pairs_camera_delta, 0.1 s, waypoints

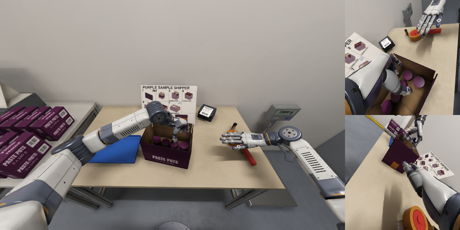R 352 187 625, -27 65 71, -92 -39 1, 28, tips 56 104 75, 27 143 97, 4 150 106, -17 144 98, -39 120 88. L 48 112 604, 14 84 52, -72 44 -53, 51, tips 15 -2 124, 15 -92 126, 6 -44 74, -10 -40 66, -22 -40 59. Base. Head 0 43. Camera 688, 0 -73 -68

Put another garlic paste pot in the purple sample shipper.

R: position x=+1 y=+0 z=+0 rotation rx=-0.1 ry=+0.0 rz=+0.1 grip=-1 thumb thumb_x=+0 thumb_y=+0 thumb_z=+0 index index_x=+0 index_y=+0 index_z=+1 middle middle_x=+0 middle_y=+4 middle_z=-5 little little_x=+0 little_y=+2 little_z=-3 | L: position x=-40 y=-43 z=-27 rotation rx=-0.1 ry=+0.0 rz=+0.1 grip=+1 thumb thumb_x=+0 thumb_y=+1 thumb_z=+0 index index_x=+0 index_y=+0 index_z=+0 middle middle_x=+0 middle_y=+0 middle_z=+0 little little_x=+1 little_y=+1 little_z=+1 | base forward=+0 left=+0 turn_left=+0.0 | head pan=+0.1 tilt=+0.0
